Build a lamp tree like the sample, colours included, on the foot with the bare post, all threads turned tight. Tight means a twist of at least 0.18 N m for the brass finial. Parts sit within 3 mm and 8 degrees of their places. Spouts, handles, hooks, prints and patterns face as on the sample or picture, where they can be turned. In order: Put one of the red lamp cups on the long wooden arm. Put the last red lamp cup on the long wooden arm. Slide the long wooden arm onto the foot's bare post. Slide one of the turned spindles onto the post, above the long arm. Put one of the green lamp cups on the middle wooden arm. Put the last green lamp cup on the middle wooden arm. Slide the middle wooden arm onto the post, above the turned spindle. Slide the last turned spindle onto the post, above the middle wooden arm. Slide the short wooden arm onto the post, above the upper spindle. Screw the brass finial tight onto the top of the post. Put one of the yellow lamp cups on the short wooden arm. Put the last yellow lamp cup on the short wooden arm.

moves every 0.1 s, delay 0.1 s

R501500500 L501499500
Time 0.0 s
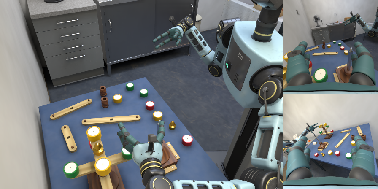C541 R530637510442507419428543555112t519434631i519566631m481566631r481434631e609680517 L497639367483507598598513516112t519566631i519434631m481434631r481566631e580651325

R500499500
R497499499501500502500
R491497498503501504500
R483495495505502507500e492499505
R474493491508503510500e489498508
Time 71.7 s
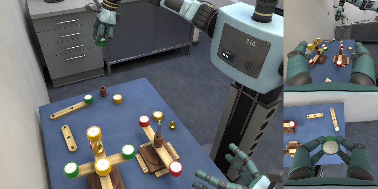C541 R456610466465593486465500594024t519480630i519520630m481520630r481479630e518585532 L542621323436507577577513562112t519566631i519434631m481434631r481566631e635633328

Ri502479491m502480492r502522491 B504497503
Ri502479491m502480492r502522491 B513490511
Ri502479491m502480492r502522491 B525480523
Ri502479491m502480492r502522491 B535471532
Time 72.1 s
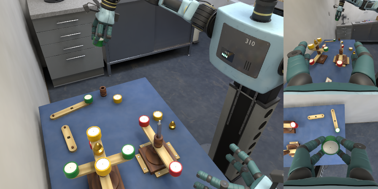C541 R451609462464592485462500593024t519480630i519520630m481520630r481479630e509585530 L541621321434507575575514565112t519566631i519434631m481434631r481566631e632633329

Ri502479491m502480492r502522491 L494500501 B543466538
R496502502500500499500i502479491m502480492r502522491 B546464541
Ri502478491m502480492r502522491 B545466540
Ri502478491m502480492r502522491 B538470534
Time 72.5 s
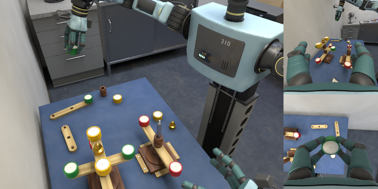C541 R423611446468593482452501588023t519480630i519520630m481520630r481479630e476585520 L530621317426507567567513573112t519566631i519434631m481434631r481566631e622633335

Ri502479491m502480492r502522491 B529477526
Ri502479491m502480492r502522491 B517487515
Ri502479491m502480492r502521491
Ri502478491m502480492r502521491
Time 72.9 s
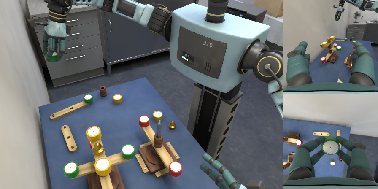C541 R413611438469593480447501585024t519480630i519520630m481520630r481479630e462585515 L526621314423507563563513576112t519566631i519434631m481434631r481566631e618633337

Ri502478491m502480492r502522491
Ri502478491m502480492r502522491
Ri502478491m502480492r502522491
Ri502478491m502480492r502522491
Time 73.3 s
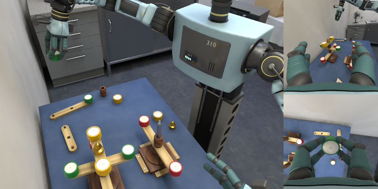C541 R415610438468593480448500585023t519480630i519520630m481520630r481479630e463585514 L527621314423507563563513576112t519566631i519434631m481434631r481566631e618633337

Ri502478491m502480492r502521491
Ri502478491m502480492r502521491
Rt499512496i502478491m502480492r502521491
Ri502478491m502480492r502521491
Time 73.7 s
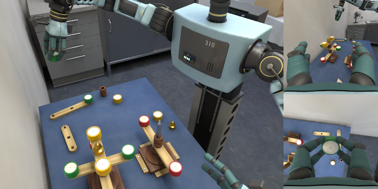C541 R415610438468593480447500585024t519480630i519520630m481520630r481479630e463585515 L527621314423507563563513576112t519566631i519434631m481434631r481566631e618633337

R500500500i502478491m502480492r502521491
Ri502478490m502480492r502521491
R500502501i502478490m502480492r502521491
R499508502i502478490m502480492r502521491
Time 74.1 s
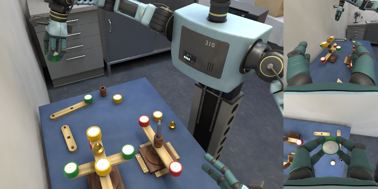C541 R414611438468593480447500585023t519480630i519520630m481520630r481479630e463585514 L527621314423507563563513576112t519566631i519434631m481434631r481566631e618633337

R496517503501500499500i502478491m502480492r502522491
R492527504i502478491m502480492r502522491
R488537504501501498500i502478491m502480492r502522491
R485546505i502478491m502480492r502522491
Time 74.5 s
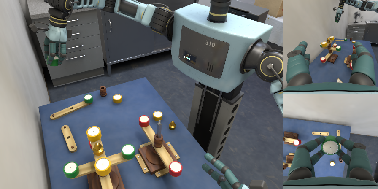C541 R412619438469593481448500585023t519480630i519519630m481520630r481479630e463587515 L527621314423507563563513576112t519566631i519434631m481434631r481566631e618633337

R484551505501501498500t499515495i502475489m502477490r502525489
R484553506t499517493i502472486m502474487r502528486
R484554506501500499500t499519492i502469483m502471485r502531484
R484554506501500499500i502469484m502471486r502531485
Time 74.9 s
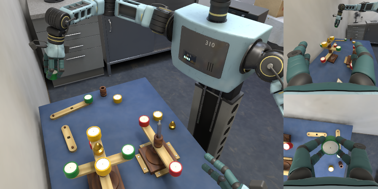C541 R406638440471594482448500586022t520481630i519519630m481520630r481480630e462591515 L527621314423507563563513576112t519566631i519434631m481434631r481566631e618633337

R484554506i502469484m502471486r502531485
R484553506501500499500i502469484m502471486r502531485e494506489
R483553506i502469484m502471486r502531485e493506487
R483553505500500499500i502469484m502471486r502531485e492506484
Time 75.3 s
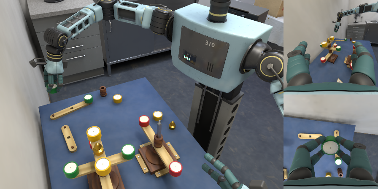C541 R400657442473595484448500586022t520481630i519519630m481519630r481480630e460593512 L527621314423507563563513576112t519566631i519434631m481434631r481566631e618633337

R483554505500501499500i502469484m502471486r502531485
R484554505501501499500i502469484m502471486r502531485
R484552505i502469484m502471486r502531485
R485548505501500499500i502469484m502471486r502531485
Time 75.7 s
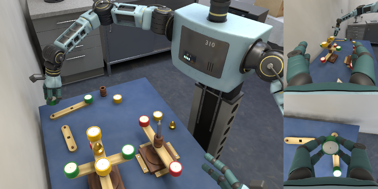C541 R394676444475596485449500586022t520481630i519519630m481519630r481480630e457597505 L527621314423507563563513576112t519566631i519434631m481434631r481566631e618633337

R487541504i502469484m502471486r502531485
R490532503501500499500i502469484m502471486r502531485
R494521502i502469484m502471486r502531485
R498510501i502469484m502471486r502531485
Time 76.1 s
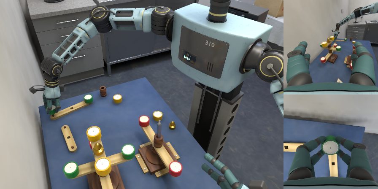C541 R390689445477596486449500586022t520481630i519519630m481519630r481480630e455602497 L527621314423507563563513576112t519566631i519434631m481434631r481566631e618633337

R500503501t498516494i502472486m502474488r502529486
Rt498511496i503479490m503481492r503522491
Ri503478490m503481492r503522491
Ri503478490m503480492r503522491
R501499500501500499500t498514496i503476489m503479491r503524490
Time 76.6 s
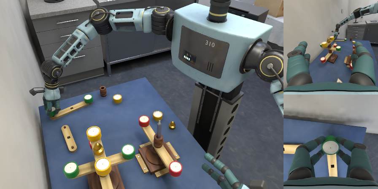C541 R389690445477596486449500586024t519480630i519520630m481520630r481480630e455603497 L527621314423507563563513576112t519566631i519434631m481434631r481566631e618633337

R500499500503500495500t498515495i503475488m503477490r503525489
R500499500506500492500i503474488m503477490r503525489
R500499499507501490500i503475488m503478491r503525489
R500499499508500489500i503475489m503478491r503524490
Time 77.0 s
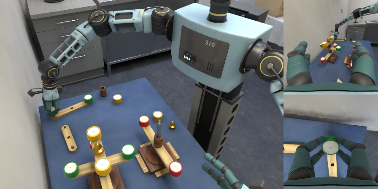C541 R389690445484598492449499586024t519480630i519520630m481520630r481480630e454604491 L527621314423507563563513576112t519566631i519434631m481434631r481566631e618633337

R500499499508500489500t499514495i503476489m503478491r503524490
R501499499506500491500i503476489m503478491r503524490
R502502499i503476489m503479491r503524490
R501500503501500498500t499515494i500476490m500478491
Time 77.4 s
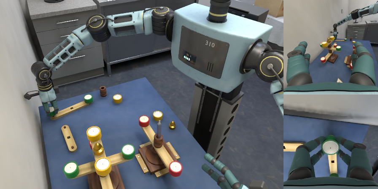C541 R389690445492600497449498586023t519480630i519520630m481520630r481480630e453606485 L527621314423507563563513576112t519566631i519434631m481434631r481566631e618633337

hold
hold
hold
hold
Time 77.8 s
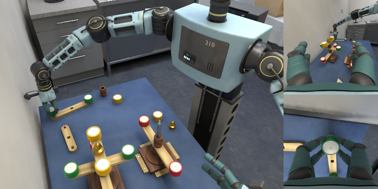C541 R389690445494600498449499586023t519480630i519520630m481520630r481480630e453606484 L527621314423507563563513576112t519566631i519434631m481434631r481566631e618633337

R504498502500498500500i500476489m500477490
R507497503500494500500
R507497504501488500500
R506498503501483500500
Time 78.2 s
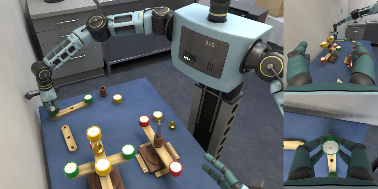C541 R390690445494600498444498583023t519480630i519520630m481520630r481480630e453605486 L527621314423507563563513576112t519566631i519434631m481434631r481566631e618633337

R503499502501480499500
R502499500501479499500
R500500499501479499500t499516494i500474488m500475488r500526488
R499500499501478500500t499518493i500470485m500471486r500530486
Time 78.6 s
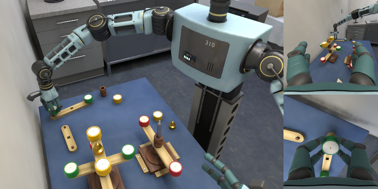C541 R391690446495600498425498566023t519481630i519520630m481520630r481480630e453606486 L527621314423507563563513576112t519566631i519434631m481434631r481566631e618633337

R499500499500478500500t499520491i500467482m500468483r500533483
R499500500500478500500t499518493i500470485m500472486r500529486
R499500500501479499500t498520492i500468483m500470484r500532484
R498500500501479499500t498520491i500467482m500468483r500533482
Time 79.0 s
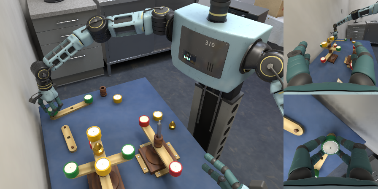C541 R390690445496600497410498544022t520481629i519520630m481519630r481480630e453607484 L527621314423507563563513576112t519566631i519434631m481434631r481566631e618633337

R499500499501479499500m500469483r500533483
R499500499501479500500r500532483
R500500499501482500500
R500499501501487500500t498517493i501471485m501472486r501529486
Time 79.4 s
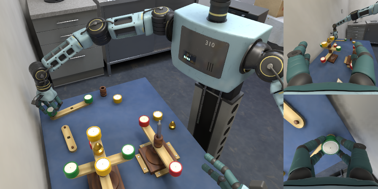C541 R389690445498600498402498520022t520481629i519519630m481519630r481480630e454608481 L527621314423507563563513576112t519566631i519434631m481434631r481566631e618633337

R501499501500492500500t498512496i501477490m501479491r501522491
Ri501477490m501479491r501522491
Ri501477490m501478491
Ri501476490m501478491r501523490
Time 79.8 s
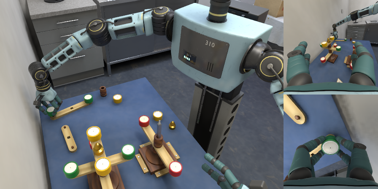C541 R389690445498600498401498513023t520480630i519520630m481519630r481480630e454609481 L527621314423507563563513576112t519566631i519434631m481434631r481566631e618633337

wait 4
R502499501
Ri501477490m501479491r501523491
hold
hold
R501501501i501477490m501479491r501523491
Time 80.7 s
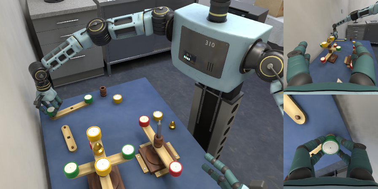C541 R389690445498600498401498513023t520480630i519520630m481519630r481479630e454608481 L527621314423507563563513576112t519566631i519434631m481434631r481566631e618633337

R500503501i501477490m501479491r501523490
R500505501
R501505501
R501505501i501477490m501479491r501523490
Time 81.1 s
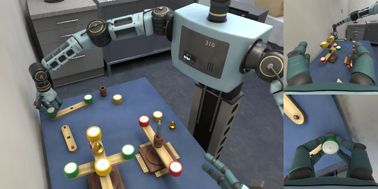C541 R389692445498600498401498513023t520480630i519520630m481519630r481479630e454610480 L527621314423507563563513576112t519566631i519434631m481434631r481566631e618633337

R501504501i501477490m501479491r501523490
R501504501i501477490m501479491r501523490
R501505501i501477490m501479491r501523490
R502506500i501477490m501479491r501523490
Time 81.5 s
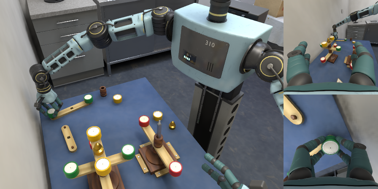C541 R389694445498600498401498513023t520480630i519520630m481519630r481480630e454611479 L527621314423507563563513576112t519566631i519434631m481434631r481566631e618633337

R501506500i501477490m501479491r501523490
R501507501t498514495i501475489m501477490r501525489
R501507501t498516494i501472486m501474487r501528487
R501507501t498518493i501469484m501471485r501531485
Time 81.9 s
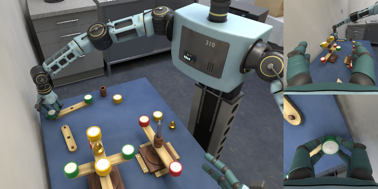C541 R389695445498600498401498513023t520480630i519520630m481519630r481480630e454612477 L527621314423507563563513576112t519566631i519434631m481434631r481566631e618633337

R501508501t498520492i501468483m501469484r501532483
Ri501468483m501470484r501532483
R501506501i502468483m502470484r502532483
Ri502468483m502470485r502531484
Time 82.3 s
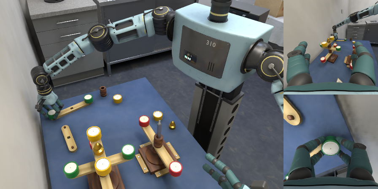C541 R389696445498600498401498513023t520481630i519519630m481519629r481481629e455613476 L528621313423507563563513576112t519566631i519434631m481434631r481566631e618633337

R501505501i502468483m502470484r502531484
R501501501i502468483m502470484r502531484
R501497501i502468483m502470484r502531484
Ri502468483m502470484r502531484
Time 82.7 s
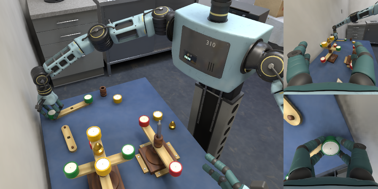C541 R389696445498600498401498513023t520480630i519519630m481519629r481481629e454613477 L527621313423507563563513576112t519566631i519434631m481434631r481566631e618633337

R501497501i502468483m502470484r502531484
Rt498514495i502475489m502477490r502524490
Rt498513495i502477490m502480491r502521491
Ri502477490m502480491r502522491
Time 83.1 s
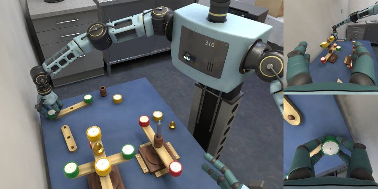C541 R389696445498600498401498513023t519480630i519520630m481519629r481480630e454612478 L527621314423507563563513576112t519566631i519434631m481434631r481566631e618633337

Ri502477490m502480492r502522491
R501501501500500499500i502476489m502479491r502524490
R501502501i502476489m502478490r502524489
R502504501t499514495i502476489m502477490r502525489
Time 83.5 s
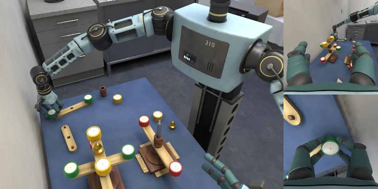C541 R389696445499600498401499513023t519480630i519519630m481519630r481479630e454613476 L527621314423507563563513576112t519566631i519434631m481434631r481566631e618633337

R502506501i502475489m502477490r502525489
R502508501t499517494i502472486m502474488r502528487
R501510501t499519492i502468483m502471485r502531484
R501511501t498521491i502466481m502468483r502534482
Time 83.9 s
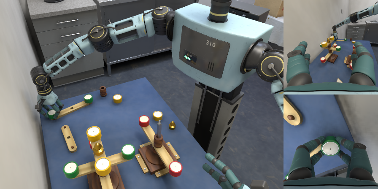C541 R389696445499600498401499513022t520481630i519519630m481519629r481480630e455614475 L528621314423507563563513576112t519566631i519434631m481434631r481566631e618633337

R501511501t498521491i502466481m502468483r502534482
Rt499522490
hold
R500508502
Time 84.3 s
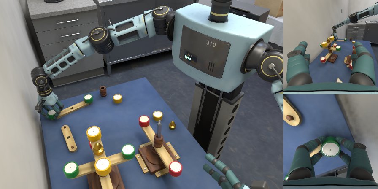C541 R389697445499600498401499513022t520481629i519520630m481519629r481481629e455615473 L528621313423507563563513576112t519566631i519434631m481434631r481566631e618633337

R500507502
R500502502
R500497502i500465480m500467482r500534482
R500495502
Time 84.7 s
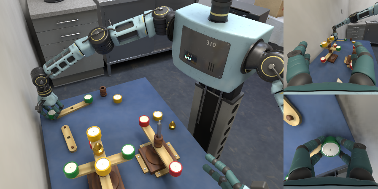C541 R389697445499600498401499513022t520481629i519519630m481519629r481480629e455614474 L527621313423507563563513576112t519566631i519434631m481434631r481566631e618633337

hold
Rt498517493i500472486m500475488r500527487
Rt498514495i500476489m500478491r500524490
hold
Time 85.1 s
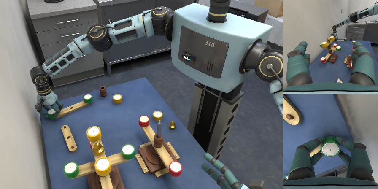C541 R389696445499600498401499513023t520481629i519520630m481519629r481480630e455613476 L527621314423507563563513576112t519566631i519434631m481434631r481566631e618633337

R502500500t498515494i500475489m500477490
R502502500
R502504499501500500500
R502505500
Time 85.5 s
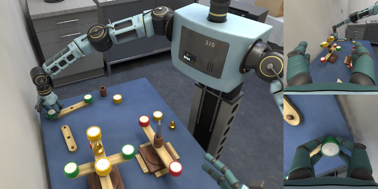C541 R389697445499600498401499513023t520481629i519520630m481519629r481480630e455614475 L527621314423507563563513576112t519566631i519434631m481434631r481566631e618633337

R502506500
R502508501t498517493i500472486m500474487r500528487
R502511501t498519492i500468484m500470485r500531485
R501513501t498522490i500465480m500467481r500534481
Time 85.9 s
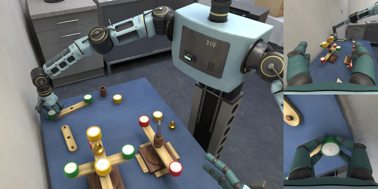C541 R389697445499600499401499513022t520481629i519520630m481519629r481481629e455615472 L528621314423507563563513576112t519566631i519434631m481434631r481566631e618633337

R501515501i500464480
R501516501m500466481
Ri500464479r500534482
Rt499522489i500463478m500465480r500534481
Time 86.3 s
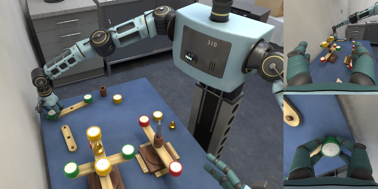C541 R390698444499600499401499513022t520482629i519520630m481519629r481481628e456617469 L528621313423507563563513576112t519566631i519434631m481434631r481566631e617633337

R500514501r500535481
R500507501t498523489i500462477m500464479
R500500501i500461476r500536480
R500499502t498523489m500463478
R500499502
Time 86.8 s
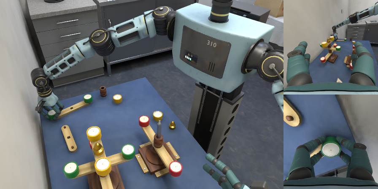C541 R389697444499600500401499513022t520482629i519520630m481519629r481481628e455615473 L527621313423507563563513576112t519566631i519434631m481434631r481566631e618633337

R501499502
hold
hold
Rt498518493i500468484m500470485r500529486
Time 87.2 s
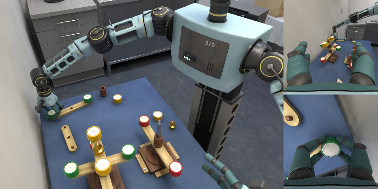C541 R389697445499600499401499513022t520482629i519520630m481519629r481481629e455614474 L527621313423507563563513576112t519566631i519434631m481434631r481566631e618633337

Rt498515494i500472487m500475488r500525489
Rt499508498i500485495m500487496r500513496
Rt500501500i500499500m500499500r500501500
Rt500498500i500502500m500502500r500498500
Rt500497500i500504500m500504500r500496500
Rt499489500i500510499m500511500r500489500
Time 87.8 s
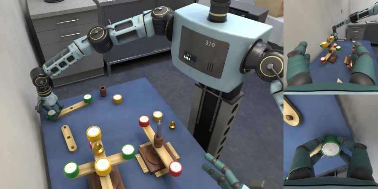C541 R389697445499600499401499513029t521479629i519524631m481522630r481479629e455614474 L527621314423507563563513576112t519566631i519434631m481434631r481566631e618633337

Rt499487501i500512500m500513501r500486502
Rt498487501i500509500r500484502
Rt499495501m500505501r500486502
R502498501i500501500r500487501
